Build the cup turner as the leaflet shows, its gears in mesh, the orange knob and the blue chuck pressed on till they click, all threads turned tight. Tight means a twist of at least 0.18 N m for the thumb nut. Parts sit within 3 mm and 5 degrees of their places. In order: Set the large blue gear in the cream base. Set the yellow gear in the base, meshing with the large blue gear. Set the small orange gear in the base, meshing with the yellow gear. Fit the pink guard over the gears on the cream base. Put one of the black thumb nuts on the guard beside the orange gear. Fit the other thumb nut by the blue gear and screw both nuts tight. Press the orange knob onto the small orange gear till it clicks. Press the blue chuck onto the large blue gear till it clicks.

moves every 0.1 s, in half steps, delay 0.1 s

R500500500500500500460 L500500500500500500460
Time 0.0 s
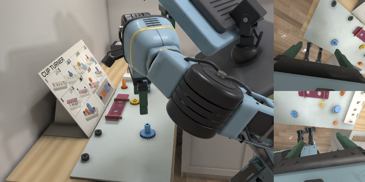C527 R526567505500600500485500599110e586534549 L498595416501600500486500599110e525553345

R493518485500502500460e481504505 L501520486500500500460
R483544460500504500460e461500503 L503550463498500501460
R472566438500506500460e443494497 L504576445498500501460
R469580425500508500464e426492491 L505590434501500502464
R468586420500508500500e412492485 L508590434
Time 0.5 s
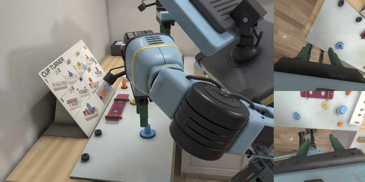C527 R522578495500600500489500599058e578533549 L498607407500600500486500599054e525558337

R465586420500508500500e406490474 L507580442
R465588420498508501500e395496467 L506562456
R465588420497508500500e385510465 L504544468
R465588420497508500500e376524460 L502526480
R465588420498508501500e375534453
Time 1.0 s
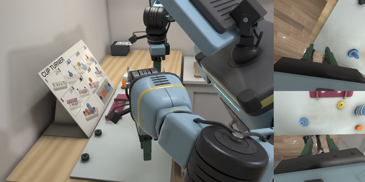C527 R512602473500600501497499600044e551532541 L500625394500600500486500599040e528569322

R466588421498506501500e379546447
R468590423498506501500e382562445
R473582436497508500500e402568454
R480570454497508500500e426566467
R487552475498506501500e450556484
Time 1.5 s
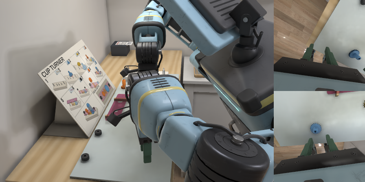C527 R504625454501600500503500600044e519545527 L500625394500600500486500599040e528569322

R494540489e468548496
R497524497e481536502
R499512498e489524506
R500504500e494516505 L500500500
hold
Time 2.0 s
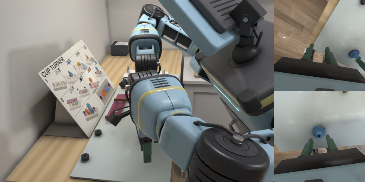C527 R503633451500600500506500600044e511557525 L500625394500600500486500599040e528569322

hold
R499504498
R496518498
R494532499
R496536501
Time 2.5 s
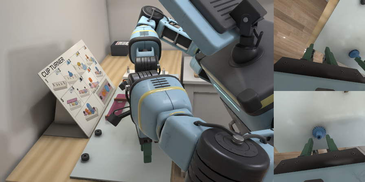C527 R503636451500600500505500600044e510558525 L500625394500600500486500599040e528569322

R499534498e486528499
R500528500e487534503
R500520500e491526505
R500510500e495514504
hold
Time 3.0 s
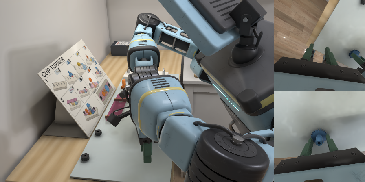C527 R502643451500600500505500600044e507565524 L500625394500600500486500599040e528569322

hold
R500500500500500500466
hold
hold
hold
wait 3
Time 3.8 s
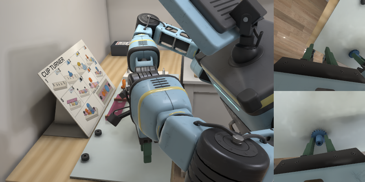C527 R502643451500600500505500600027e507566525 L500625394500600500486500599040e528569322

hold
hold
hold
R500464500
R500426500
R500410500
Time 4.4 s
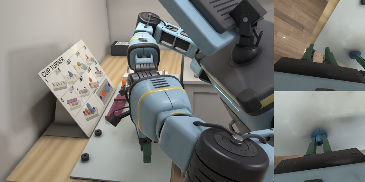C527 R502638451500600500505500600020e507564525 L500625394500600500486500599040e528569322

R500416500e519470508
R500434500
R500456500
R500476500
hold
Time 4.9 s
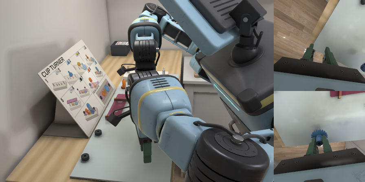C527 R502620451500600500505500600020e513555527 L500625394500600500486500599040e528569322

hold
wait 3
B501498497
B502494490
B503489483
B504484477
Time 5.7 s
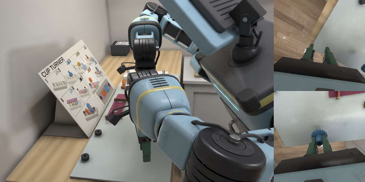C527 R502620453500600500507500600020e513555529 L499625396500600501487499599040e527569323

B505480471
B506476465
B507473460
B508470456
B508467452
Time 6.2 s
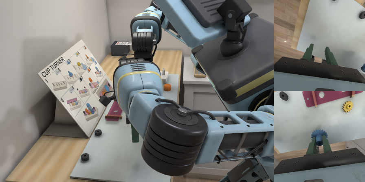C527 R501620476500600500518500598020e521555550 L492625420500600500499500600040e510569345

B508465449
B509464446
B509463445
B509462444
B509462444
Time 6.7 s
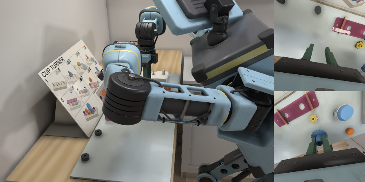C527 R506620515500600500537500593020e540555583 L485625461500600500519500598040e489569384

B509463445
B508465447
L501500498 B508467451
L501500498500500500500 B507469455
L501500498 B507472458
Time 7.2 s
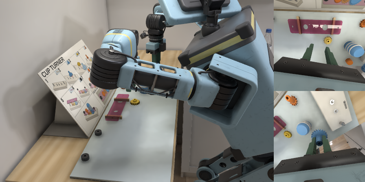C527 R520620556500600500557500582020e571555617 L489625508500600500540500592040e474569435

B507475462
B506479468
B504482474
B503487480
B502492487
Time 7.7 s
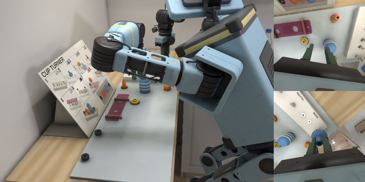C527 R531620576500600500566500575020e587555629 L494625532500600500550500586040e471569458

B501496494
hold
hold
hold
hold
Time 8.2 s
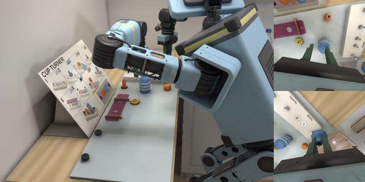C527 R534620579500600500568500573020e590555631 L496625537500600500552500585040e471569463

hold
E510500
E533500
E565500
E597500
E624500
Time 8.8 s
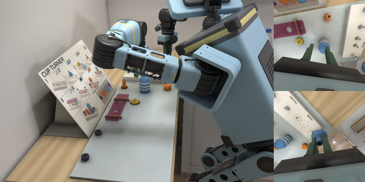C527 R534620580500600500568500573020e590555631 L496625537500600500553500585040e471569463

E641500
E646500
E640500
E622500
E594500
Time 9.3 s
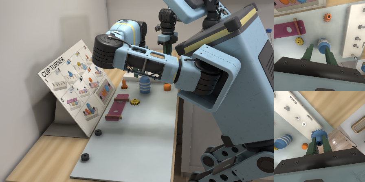C527 R534620580500600500568500573020e590555631 L496625537500600500553500585040e471569463

E559500
hold
hold
hold
hold
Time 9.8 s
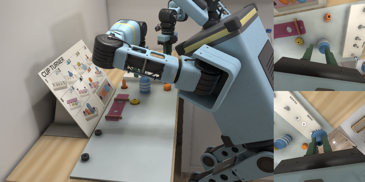C527 R534620580500600500568500573020e591555631 L496625537500600500553500585040e471569463

hold
hold
R500486500500520500500 L493510467500496500500
R500470500500540500500 L484520432500492500500
R500458498500554500500 L477528409500492500500
R500454498502560498500 L479534406500492500500
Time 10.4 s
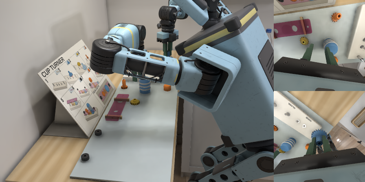C527 R534616580500600500581501558020e592553630 L494628527500600500549500587040e470571456

R500456500502558498500e509474486 L482538424500490500500e502520420
R500462502500552500500 L487538447500492500500
R500472502500538500500 L494532473498496500500
R500480500500526500500 L500528492
L498518500
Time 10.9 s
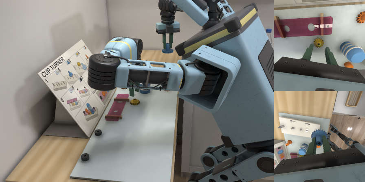C527 R534605579500600500599500514020e595545626 L490638512500600500544500590040e470578438

R500498500500504500500 L498508500500500500500
hold
hold
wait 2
R501498504
R502498508
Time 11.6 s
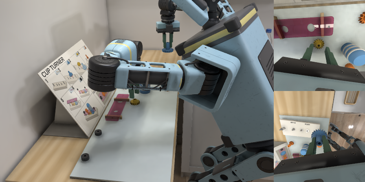C527 R534605580500600500599500512020e595545626 L490639512500600500544500590040e470578438

R503496514500502500500
R504494518500504500500e515496503
R505492524500506500500e523492501
R506492529500508500500e527492503
R509490533500508500500e529494504
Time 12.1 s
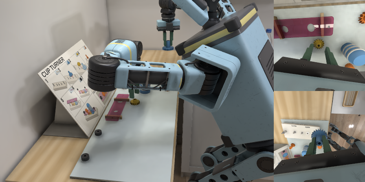C527 R535604584500600500600500508020e598544627 L490639512500600500544500590040e470578438

R512488536500508500500e533494503
R515486542500508500500e537492501
R517484545502510500500e541492500
R520482547502512500500e543492499
R524482548500512500500e545494499
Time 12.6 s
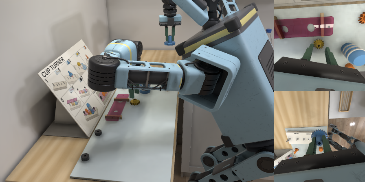C527 R540599597500600500600500498020e610542627 L490639512500600500544500590040e470578438

R526480550500512500500e547494499
R529480551500514500500e546494497
R533480552502514500500e548496496
R537480554502514500500e550498494
R539482553500514500500e551498492
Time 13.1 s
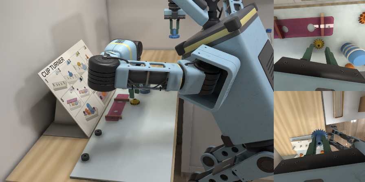C527 R547595610500600500599500487020e621541627 L490639512500600500544500590040e470578438

R543482552500516500500e551500492
R547484552500516500500e553502491
R551486551502514500500e551504490
R553488550502514500500e553506489
R555492548500514500500e551508490
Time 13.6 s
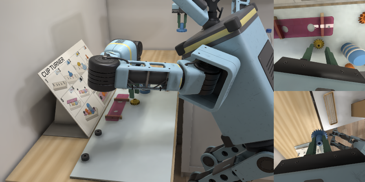C527 R560590624499600500596501473020e636542625 L490639512500600500544500590040e470578438

R558498545500514498500e551510488
R560504543502514498500e551516488
R561510541502512500500e551522490
R561516537500510500500e552528494
R558526533500508500500e549538498
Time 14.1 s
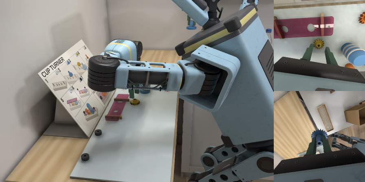C527 R576591636499600500592501462020e650547622 L490639512500600500544500590040e470578438

R553536530e543560512
R541540520e530580527
R525538511502496498500e515588534
R511534506502494498500e499590537
R502526502500494498500e487590537
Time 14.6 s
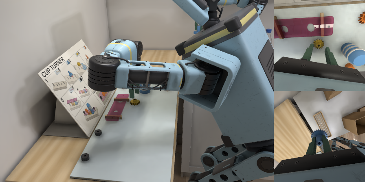C527 R587601642500600500592500461020e660565627 L490639512500600500544500590040e470578438

R500520500500494500500e477590535 L500500500
R500522500500494500500e479580527
R496522499500492500500e485552515
R495518497500492500500e492526510
R497508496
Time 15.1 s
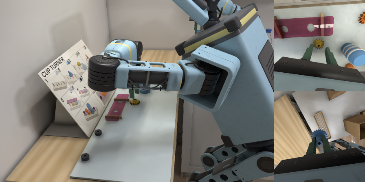C527 R587608642500600500594500467020e656586635 L490640512500600500544500590040e470578438

R498504498500498500500
R498506498500498500500
R498506498500496500500
R498504498500496500500
R493508497500494500500e489516506
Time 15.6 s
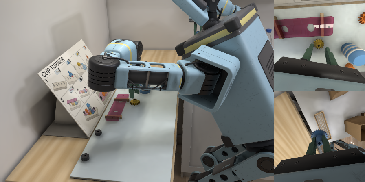C527 R586609641500600500595500470020e656587635 L490639512500600500544500590040e470578438

R487516495500490500500e486524509
R484518493500488500500
R482518491500486500500
R480516490500486500500
R479512488500484500500
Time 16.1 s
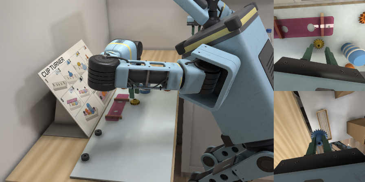C527 R582613639500600500598500480020e651594637 L490640512500600500544500590040e470578438

R477510488500484500500
R477510488500484500500
R475508489500482500500
R477506488500482500500e485482507
R477504488500482500500
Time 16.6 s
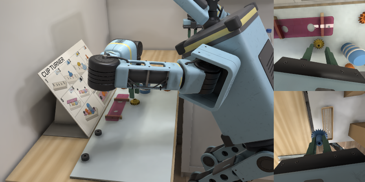C527 R575616636501600500600499498020e644595640 L490639512500600500544500590040e470578438

R479500488498484502500
R479500488498484500500e485484507
R482500489500484500500
R482496491500486502500
R484498491500486500500
